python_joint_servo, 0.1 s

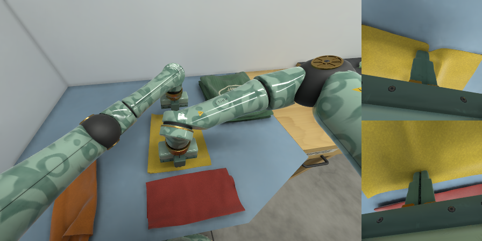R joints 105 9 -111 110 -117 82 70, 375 10 834, 0 1 -100, 15 -99 -1, 1. L joints 76 -3 -54 51 89 -124 -87, 606 30 834, 0 1 -100, 15 -99 -1, 0. Torso joints 258. Base. Head 0 49. Camera 178 0 1289, 66 0 -75, 0 -100 0
right.servo_j([1.826, 0.152, -1.936, 1.925, -2.049, 1.428, 1.214])
right.gripper.move(0.001)
left.servo_j([1.319, -0.051, -0.935, 0.886, 1.547, -2.158, -1.515])
left.gripper.move(0.000)
torso.move(0.258)
base.move(0.000, 0.000, 0.000)
head.move(0.002, 0.850)

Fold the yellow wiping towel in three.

right.servo_j([1.823, 0.151, -1.940, 1.922, -2.051, 1.427, 1.213])
left.servo_j([1.316, -0.053, -0.935, 0.878, 1.543, -2.149, -1.524])
head.move(0.004, 0.850)
